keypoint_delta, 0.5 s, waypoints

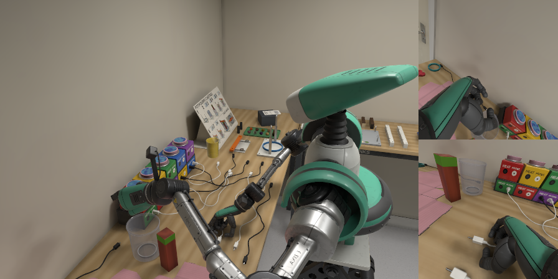R 11 891 978, -17 89 -41, -93 -2 36, 14, tips 17 26 107, 17 66 108, 6 43 74, -10 40 66, -22 39 60. L -246 537 794, -20 46 86, 93 -17 31, 15, tips 18 -26 107, 17 -68 107, 6 -43 74, -10 -40 67, -21 -39 60. Base. Camera 895, -2 43 90, 100 4 0

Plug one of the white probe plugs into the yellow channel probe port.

R491510496504501501512501493t500503499i500494499m500500500r500500500l500499500 L500500500504500501495501498t500500500i500500500m500501500r500500500l500499500 B500500500
